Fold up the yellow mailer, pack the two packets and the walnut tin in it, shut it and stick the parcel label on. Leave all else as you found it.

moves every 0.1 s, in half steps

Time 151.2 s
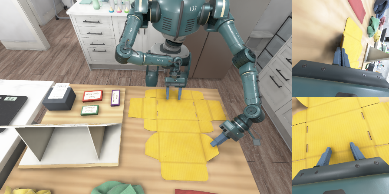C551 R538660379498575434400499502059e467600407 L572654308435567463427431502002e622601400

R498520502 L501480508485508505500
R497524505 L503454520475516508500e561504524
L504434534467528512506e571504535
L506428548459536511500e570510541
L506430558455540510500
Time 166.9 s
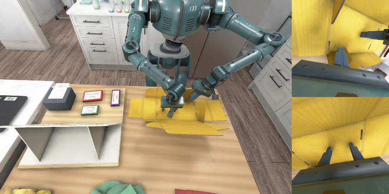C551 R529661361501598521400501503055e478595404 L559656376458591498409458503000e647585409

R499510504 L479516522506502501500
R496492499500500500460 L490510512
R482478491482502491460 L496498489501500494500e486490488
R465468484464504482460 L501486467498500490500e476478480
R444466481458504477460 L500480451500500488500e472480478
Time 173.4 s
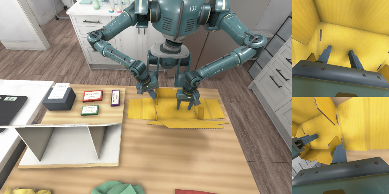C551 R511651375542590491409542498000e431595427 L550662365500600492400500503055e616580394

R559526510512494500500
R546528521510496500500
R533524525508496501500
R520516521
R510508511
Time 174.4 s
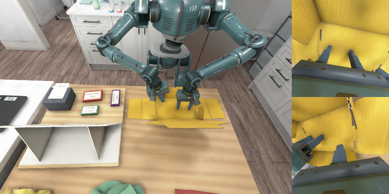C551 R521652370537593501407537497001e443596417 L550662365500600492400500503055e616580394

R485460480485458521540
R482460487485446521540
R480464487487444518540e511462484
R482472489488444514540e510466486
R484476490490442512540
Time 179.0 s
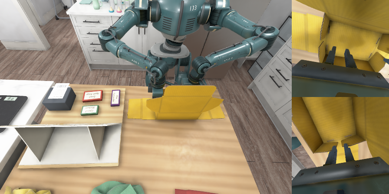C551 R509645364500600499497499400023e450584410 L554643369496600492400496499023e624571396

L586452514500498500500e583466537
Re502502500 L609484510501498496500e585480545
L619500506503500493500e586492550
L620506504e587500558
L615522497504500497500e574512556
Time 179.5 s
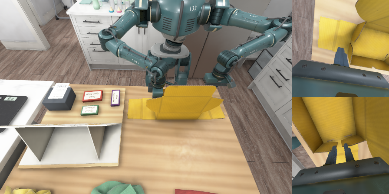C551 R509644364500600499497499400024e450583409 L584639371499600493400498499000e647567408

L610540490508500497500e557520547
L605556484510500496500e541524538
L596564482508500499500e529522530
L577580485506500499500
L553590487504500499500
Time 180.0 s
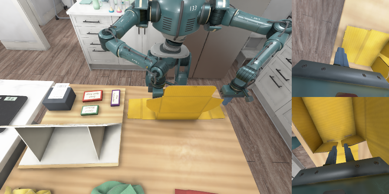C551 R509644364499600499497499400023e450583409 L609657368500600499400500499000e658573418

L525572492
L505540495
L500516498
hold
hold
L495510497
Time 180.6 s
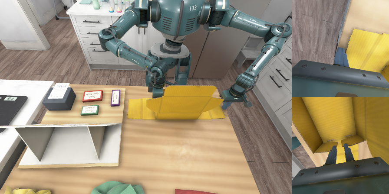C551 R509644364500600498497498400023e450583409 L611663367500600499400500499000e657577418

L489506496
L477506494
L466504493
L473502496
L481500497
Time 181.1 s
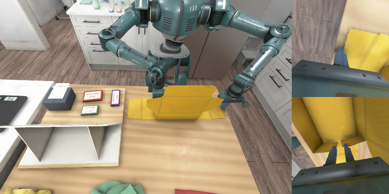C551 R509644364499600499497499400023e450583409 L608663367502600500400502499000e656577416

L483492497500502510500
L482484499499502518500
L486478498498500527500
L486474498500500535500
L482470499500500538500
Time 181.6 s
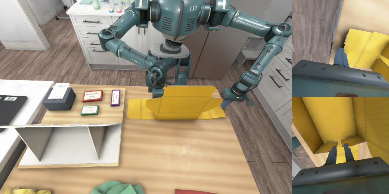C551 R509644364499600498497498400023e450583409 L607659367485599500401485499000e660577421

L477468498499500541500
L471470499499502541500
L469472499499502541500
L467478499500502538500e511508518
L465484500500502538500e506510511
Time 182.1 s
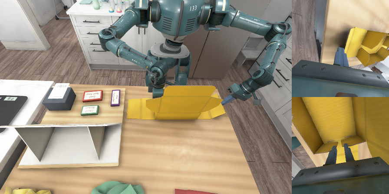C551 R510644364500600498497498400023e450583409 L603652367454589499411454499000e665579428

L463494498500500536500e503514508
L465500498499500533500
L465498496499500520500
L463492496499500508510
L461474498496496501509
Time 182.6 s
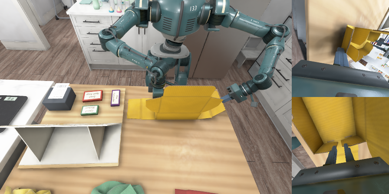C551 R510644364499600498497498400023e450583409 L594649367433574499426433499002e665583429

L459460499492494499519
L459460499490492500500
L453468498490490500526
L447478499491490497500
L445488497493492493520
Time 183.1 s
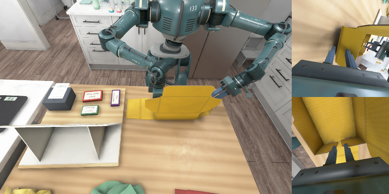C551 R510644364500600498497498400023e450583409 L582640367434574487425434499034e666579429

L445498497494494487500e480480467
L447504497495496483515e470478456
L453512498497498480500e466484455
L461518496499500482500e464486455
L479514497
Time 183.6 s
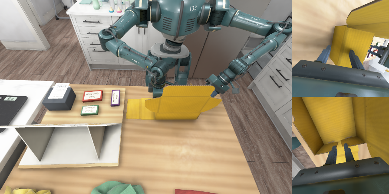C551 R510644364500600498497498400023e450583409 L569641367446582481416445500058e658575418

L493508497501500496500
hold
hold
R494528503504500501491 L477518494494496499500
R494532503 L458532489487492494494
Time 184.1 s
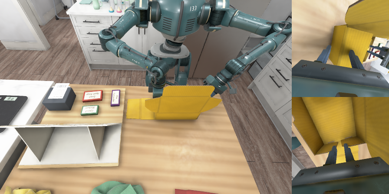C551 R510644364500600498497498400023e451583409 L568642366448583481415447499058e656575416

L460530489485490482500
R496524503502500500500 L476524488483490470492
L490524488480490465500
L500526486478490465493
L504528487483492468500
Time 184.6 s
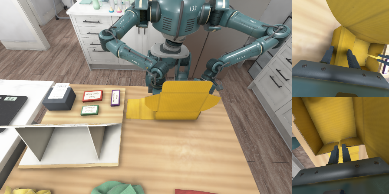C551 R510646364500600498497498400012e451584409 L562649364472588460405470499040e644575406

L500532488487496470503
L505536491493498471500
L507536495499498472500e455500475
L508536497502500475500
L506532497501500480486
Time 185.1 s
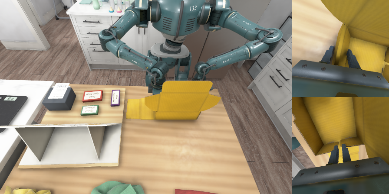C551 R510646364500600499497499400012e451584409 L562656363495589454400494499043e632576399

L506520499502500488500
L508508499501500496472
L512500498
L516498499502498498490
L512500498501500496490
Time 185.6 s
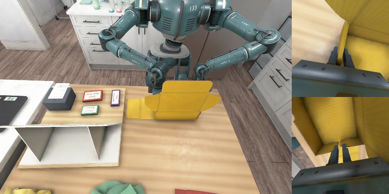C551 R510646364500600498498498400013e450584409 L564658363499589454400498499019e631577399

L508502499501500496490
L508502499500498498481
L504502497
L500502498500500498500
hold
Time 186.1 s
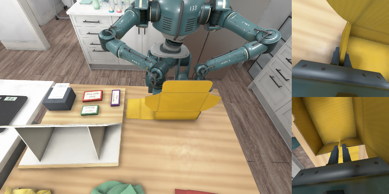C551 R510646364500600498498498400013e451584409 L565658363500589454400500499008e632576399

hold
L499508496500500500507
L499514496
L500524498
L500534500
L500538502
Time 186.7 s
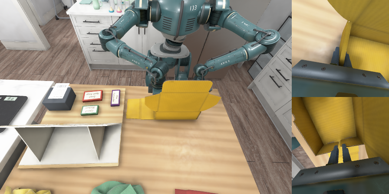C551 R510646364500600498497498400013e451584409 L565659363500588453400500499009e631577399

L499540504
L499544506
L499546508
hold
hold
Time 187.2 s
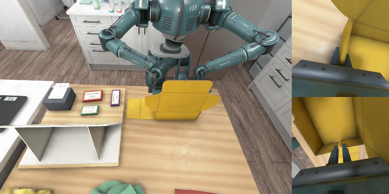C551 R510646364500600498497498400013e451584409 L565660363501589455400500498009e631578399

hold
R497520505 L501540504
R497502507 L504528501e500508500
R495480509 L506516499
R498460511 L504508497
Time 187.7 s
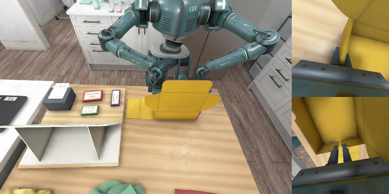C551 R509644365500600500497500400014e450583410 L565660363500590456400499499009e631577399

R497450507500504500497 L504502497
R487468504500528500497 L516500497
R470490501500552500497 L532500497
R464502500500564500500 L540502499
R460506501500566500497e472498517 L540504499
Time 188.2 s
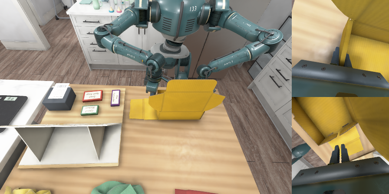C551 R504637366500600499465499406007e445581412 L571660363500589455400500498009e636577401

R458510501500566500500e471498519 L526514500
R453516500500566500500e473504519 L510522498
R447526501500564502500 L504524499
R441532500500564502500
R439536498500566500500
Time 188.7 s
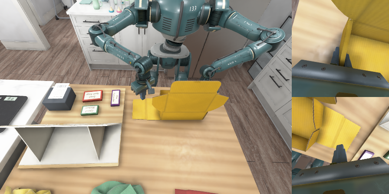C551 R490642367499600500418499443000e437582418 L573660363500590456400499498009e638577402

R437540498500566500500
R441540500500566500500
R449542498500562500500
R461558498498542502500e489518516
R473574498500520502500e497520509
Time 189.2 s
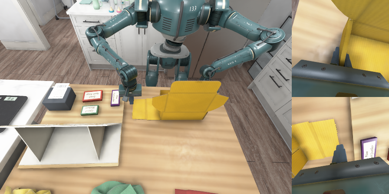C551 R475654367500600500400500496000e431587425 L573660363500590456400499498009e638577402

R486562500500508500500
R496536499
R500516498
hold
hold
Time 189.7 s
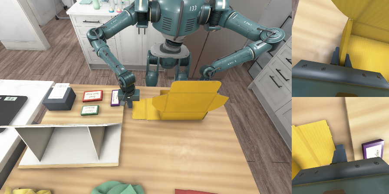C551 R474662367500600499400500500000e431590425 L573660363500590456400499498009e638577402

R501510494
R505506491502498500500
R516504489
R527504491
R526502496
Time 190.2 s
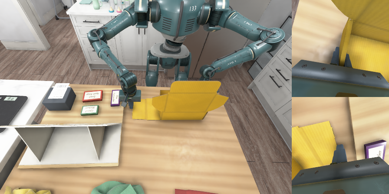C551 R475662366499600500400499500000e432590424 L573660363500590456400500498009e638577402

R518500497
R518492497501498492500
R518482497499498484500
R518478499500498474500
R520476501502498463500
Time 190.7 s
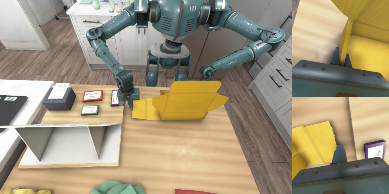C551 R476659365508600500400508500000e430590426 L574660363501590456400500498009e639577402

R524472500501498459500
R528470499501498459500
R534470498501498459500
R536474496501498459500
R539480493501498459500
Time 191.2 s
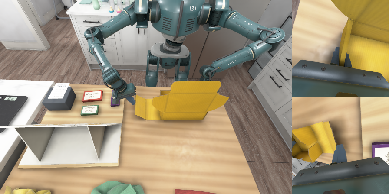C551 R480650365545589500411545499000e426592432 L574660363501590456400500498009e639577402

R539488493502498461500
R541498493502500463500e505520503
R545506492500500465500
R550510494501500480500 L500522500
R547500492501500492509
